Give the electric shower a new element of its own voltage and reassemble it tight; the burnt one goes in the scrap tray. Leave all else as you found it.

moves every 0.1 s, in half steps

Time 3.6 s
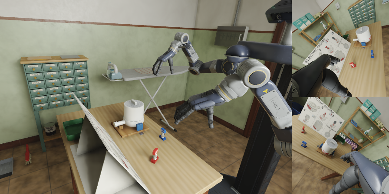C522 R537560507500600500412500452096t515488623i521606624m504606625r487607622l472604602e601560561 L554572379495599509598507479096t515512623i521394624m504394625r487393622l472396602e635579363

R503498500 L503498500
R503494500 L503494500
R504484498e499484499 L503484500e500484500
R504468498e499470499 L504470498e501470501
R504456498e499458499 L504456498e500458500
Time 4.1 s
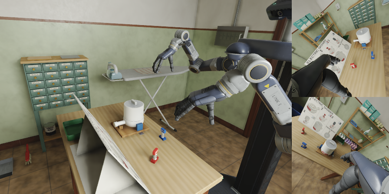C522 R537556507500600500412500452096t515488623i521606624m504606625r487607622l472604602e601556561 L554567379495599509598507479096t515512623i521394624m504394625r487393622l472396602e634575363

R504446498e496452499 L504448498e496452499
R503448500e493452499 L503448500e496452499
R501456499e496458499 L503456500e497458500
R501460499e499460499 L503460500e500460500
R503458500e499460499 L501460499e500460500
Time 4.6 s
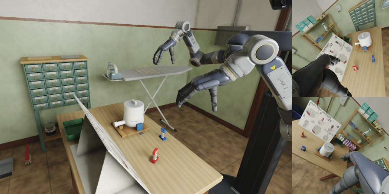C522 R536543507500600500412500452096t515488623i521606624m504606625r487607622l472604602e600544561 L554554379495599509598507479096t515512623i521394624m504394625r487393622l472396602e634563363

R506460500e499462499 L504460498e500462500
R504460498e499462499 L504460498e500462500
R504458498e499460499 L504458498e500460500
R503458500e499460499 L503460500e500460500
R503464500e500464500 L503466500e501464501
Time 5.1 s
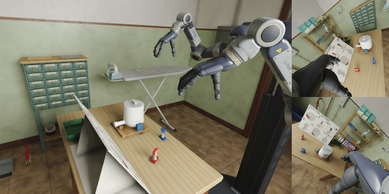C522 R537532507500600500412500452096t515488623i521606624m504606625r487607622l472604602e600533561 L554544379495599509598507479096t515512623i521394624m504394625r487393622l472396602e634552363

R503476500e503472500 L503476500e504472501
Le504486501
hold
hold
hold
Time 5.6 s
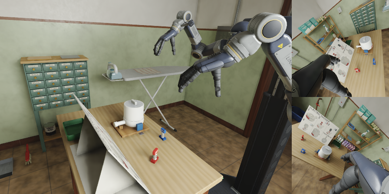C522 R537531507500600500412500452096t515488623i521606624m504606625r487607622l472604602e601530561 L554542379495599509598507479096t515512623i521394624m504394625r487393622l472396602e635549363

hold
R504496498
B504495496
B510487489
B516479482
B521471476
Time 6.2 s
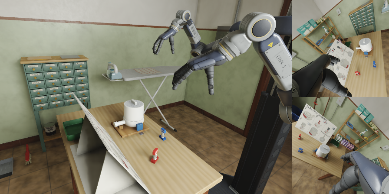C522 R534530512500600500411500455096t515488623i521606624m504606625r487607622l472604602e598530565 L547541385494599509597508476096t515512623i521394624m504394625r487393622l472396602e626548367

L493500507 B527463470
B531457465
B534452461
B536448458
B538446456
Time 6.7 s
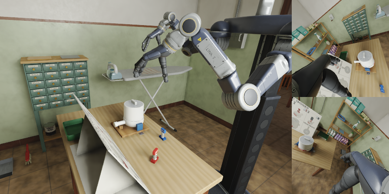C522 R517530542500600500406500466096t515488623i521606624m504606625r487607622l472604602e587530589 L515542413496599510593507465096t515512623i521394624m504394625r487393622l472396602e588548389

B539445455
B539446455
B537448457
B535451460
B532455463
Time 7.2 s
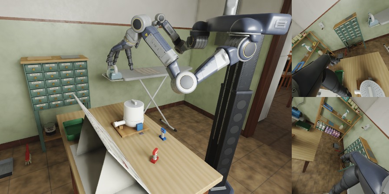C522 R500531590500600500401500484096t515488623i521606624m504606625r487607622l472604602e579530620 L475542463498599510585507448096t515512623i521394624m504394625r487393622l472396602e547548421

B528461468
B523468474
B518475480
B513484486
B506492493
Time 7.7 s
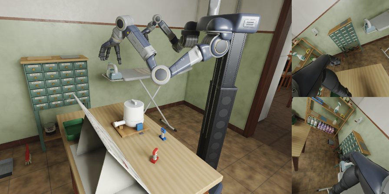C522 R495531615500600500400500493096t515488623i521606624m504606625r487607622l472604602e576530637 L459542491499600510580507441096t515512623i521394624m504394625r487393622l472396602e526549442

hold
hold
hold
hold
hold
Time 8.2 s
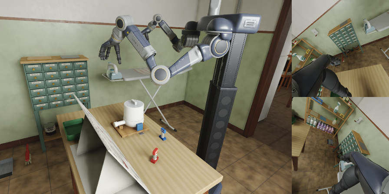C522 R496530615500600500400500493096t515488623i521606624m504606625r487607622l472604602e576530638 L459541491499599510580507441096t515512623i521394624m504394625r487393622l472396602e525548443

hold
hold
hold
hold
hold
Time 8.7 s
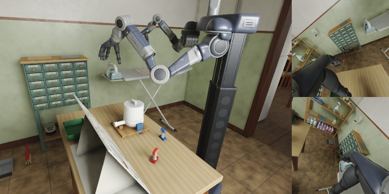C522 R496530615500600500400500493096t515488623i521606624m504606625r487607622l472604602e576530638 L459541492499599510580507441096t515512623i521394624m504394625r487393622l472396602e525548444

Rt500498500i500503499m500501500
Rt500492496i500510495m500506497r500503499l500501499
Rt499484491i500518489m500514491r500509495l499506496
Rt501480487i500519487m500516488r500518488l498513490
Rt501483487i500517486m500517487r500520485l498517486
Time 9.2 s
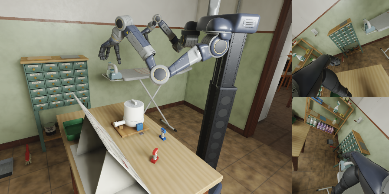C522 R495530615500600500400500493096t514473615i521620617m504618618r487615617l471609599e576530638 L459542492499599510580507441096t515512623i521394624m504394625r487393622l472396602e525548444

Rt504490491r500514489l498515485
Rt502496495m500507494r500508493l499509490
Rt499499498i500502498
Rt497501501i500498502m500499502r500498502l501499501 Lt500499500i500501500m500502500r500502500l500501501
R502502483t498504505i500494505m500496504r500495504l501496504 L512502490503494500500t500490501i500510501m500510500r500510500l500507504
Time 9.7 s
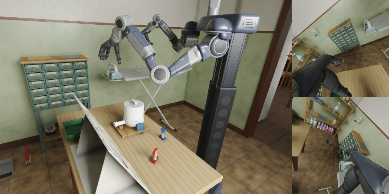C522 R495530615500600500400500493096t516464606i521629608m504630608r487630605l470622587e576530638 L459542492499599510580507441096t515512623i521395624m504394625r487393622l472396602e525548444

R503506462500498500500r500495504 L527506476508486500500t500494502i500503501m500502500r500507500l500504502
R502512436500496500500t500505504i500494504m500494504r500495504 L546512456514476499500t500497501i500502501m500501500l500503502
R502518412500496500500t500504503i500497502m500496503 L563516438518466501500t500495500i500505500m500505500r500504500l500503501
R500522397500494500500t500502501i500499501m500499500e466502496 L572522431521460501500t500497500i500505500m500505500l500502501
R501524392500494500500t500507504i500495502m500498500e457496493 L576526429524458500500m500505500r500504500
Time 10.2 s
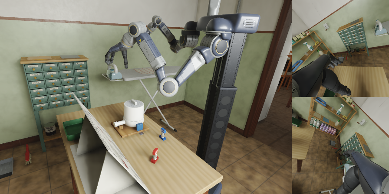C522 R495535597500600500401500490096t515470613i521622613m504623614r487623611l472616593e570531637 L471545480494597523592514464083t515502625i521405626m504403625r488404622l472403606e538563439

R501524392500494500500t500501501i500500501m500499501e444496489 L579528429524456498500t500499500i500499500m500501500
R500524394500494500500t500505503i500497502m500498502e439494487 L578530430524456498500t500485501i500508501m500505500
R499526395500494500500t500496497i500503499m500501500e433490481 L577534432523458499500t500498500i500502500m500502500
R500528394499494501500t500498498i500501499m500501500e427492473 L578536430523460499500t500489501i500506501m500504500
R502528395499494501500t500498499m500501500e422492466 L578538430523460499500t500507499i500497499m500499500
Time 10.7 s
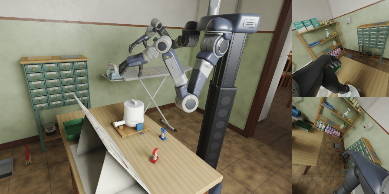C522 R495542568501600500401500484096t515471613i521621614m504623614r487623611l472616593e553529632 L492554462481590540598518507074t515496626i521408626m504406625r488405622l472404606e564581443

R502528395500494500500e419490464 L575540433523458499500t500505499
R502530395500494500500 L574542435524458498500
R502532395499494501500 L574544435522460496500
R500532397499494501500 L574546435521460498500
R500532397500496500500e424494429 L574548438521460501500
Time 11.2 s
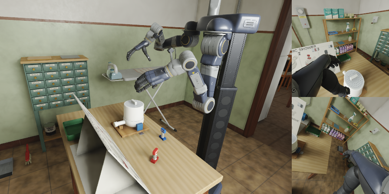C522 R495551540500600500402500479096t515472614i521622614m504623615r487623611l472616593e531528618 L511565445464580547587511547080t515501625i521406625m504406625r488405622l472404606e591587462

R500534397500496500500e429492421 L571550441521462501500
R499536398500494503500 L567548442520464499500
R500536400499494501500 L556540451515470498500
R502536398499494501500 L543530466513478498500
R500536397500494500500e461506410 L526518481507488498500
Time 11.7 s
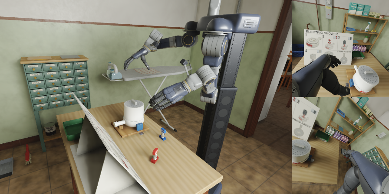C522 R494561512500600500403500474096t515472614i521622614m504623615r487623611l472616593e515529595 L526576431449572547569501572080t515501625i521406625m504406625r488405622l472404606e602583481

R499538398500494500500e468502411
R500538400499496501500e477508413 L503500500500498500500
R502540401499494501500e485512413
R500540402499494501500e492512411
R500542402499494501500e498512414
